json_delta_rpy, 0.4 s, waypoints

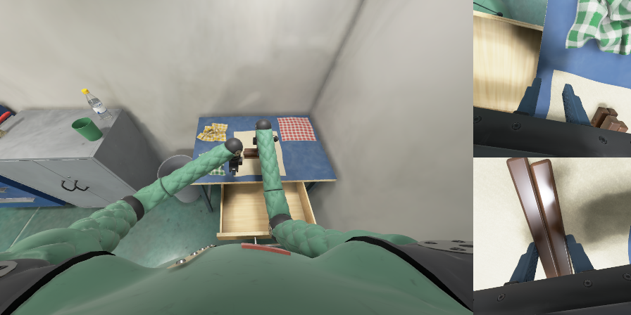R 752 -176 856, 0 0 -100, -100 3 0, 43. L 599 -11 884, 0 0 -100, 100 -4 0, 34. Base. Camera 136 -2 1655, 58 -3 -81, -5 -100 0

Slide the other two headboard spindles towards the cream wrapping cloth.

{"right": {"position": {"x": -0.2, "y": -0.7, "z": -13.0}, "rotation": {"roll": 0.1, "pitch": -0.1, "yaw": 0.0}, "grip": 0.34}, "left": {"position": {"x": 0.0, "y": -0.1, "z": 0.1}, "rotation": {"roll": 0.1, "pitch": 0.0, "yaw": 0.0}}, "base": {"forward": 0.0, "left": 0.1, "turn_left": 0.0}}
